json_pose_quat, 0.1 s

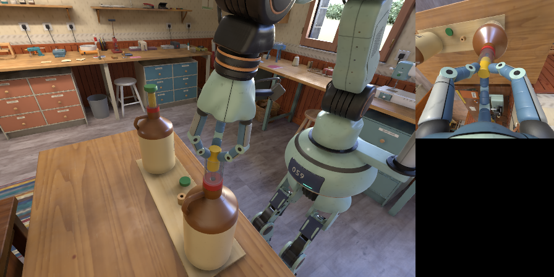R 533 34 344, 4 -14 -99, 65 76 -8, 17, tips 0 -18 146, 13 8 146, -14 8 146. Base. Camera 716 274 569, -47 -69 -55, -84 54 4
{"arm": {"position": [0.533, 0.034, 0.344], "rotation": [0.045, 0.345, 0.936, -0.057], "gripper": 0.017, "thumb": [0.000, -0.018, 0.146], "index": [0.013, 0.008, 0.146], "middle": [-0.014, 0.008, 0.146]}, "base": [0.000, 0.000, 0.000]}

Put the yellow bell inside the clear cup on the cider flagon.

{"arm": {"gripper": 0.005, "thumb": [0.000, -0.019, 0.146], "index": [0.014, 0.009, 0.146], "middle": [-0.015, 0.008, 0.146]}}
